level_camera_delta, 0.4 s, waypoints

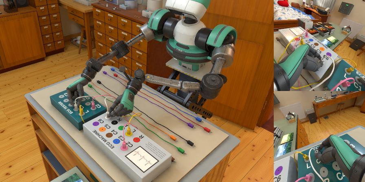R -282 706 947, 11 70 -71, -99 5 -11, 1, tips 16 34 124, 16 55 125, 6 45 62, -10 43 56, -22 42 51. L -110 699 872, -74 65 -15, -21 -1 98, 0, tips 15 -37 124, 17 -58 126, 7 -45 63, -10 -43 56, -22 -42 51. Camera 1613, 1 55 83, 100 -2 0

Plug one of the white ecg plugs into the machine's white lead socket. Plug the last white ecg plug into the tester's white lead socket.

R498516496502500499499t503535482i508465479r500499500l501500501 L496518496501501497500t505466482i506536479m500500500r500500500l501501501
